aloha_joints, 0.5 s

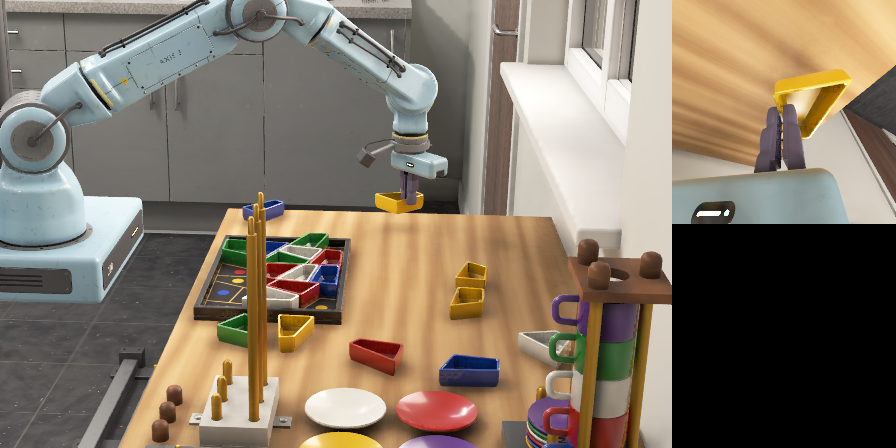R joints -16 57 7 70 -25 63 -37, 669 211 64, 0 0 -100, -69 73 0, 3. Torso joints 513. Base. Camera 633 -1724 678, -5 94 -33, 100 5 1
[-0.271, 0.989, 0.125, 1.214, -0.431, 1.107, -0.641, 0.04, 0.513, 0.000, 0.000, 0.000]

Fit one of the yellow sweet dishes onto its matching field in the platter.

[-0.083, 0.861, 0.187, 1.467, -0.449, 0.974, -0.884, 0.00, 0.513, 0.000, 0.000, 0.000]
